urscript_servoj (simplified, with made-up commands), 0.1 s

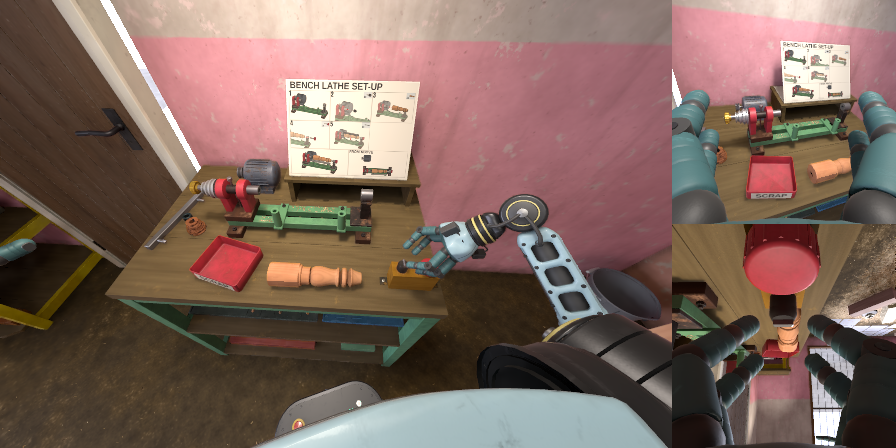R joints -24 39 32 128 -91 93 34, 348 -283 131, 23 64 -73, -94 34 0, 36, tips 19 -26 131, 19 26 131, -19 26 131, -19 -26 131. L joints -14 38 59 138 108 -69 74, 387 308 406, 77 -63 -8, -62 -77 11, 112, tips 19 66 131, 19 -66 131, -19 -66 131, -19 66 131. Torso joints 690. Base. Head -16 49. Camera 126 -22 587, 62 -18 -76, -28 -96 0
right: servoj([-0.4145, 0.6880, 0.5658, 2.2348, -1.5832, 1.6221, 0.5850])
right: rq_move(172)
right: set_thumb([0.019, -0.026, 0.131])
right: set_index([0.019, 0.026, 0.131])
right: set_middle([-0.019, 0.026, 0.131])
right: set_ring([-0.019, -0.026, 0.131])
left: servoj([-0.2414, 0.6585, 1.0255, 2.4123, 1.8934, -1.1957, 1.2935])
left: rq_move(0)
left: set_thumb([0.019, 0.066, 0.131])
left: set_index([0.019, -0.066, 0.131])
left: set_middle([-0.019, -0.066, 0.131])
left: set_ring([-0.019, 0.066, 0.131])
set_torso([0.690])
set_base([0.000, 0.000, 0.0000])
set_head([-0.2873, 0.8602])

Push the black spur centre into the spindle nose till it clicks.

right: servoj([-0.4060, 0.6755, 0.4727, 2.2313, -1.6497, 1.5601, 0.5837])
right: rq_move(171)
right: set_thumb([0.019, -0.027, 0.131])
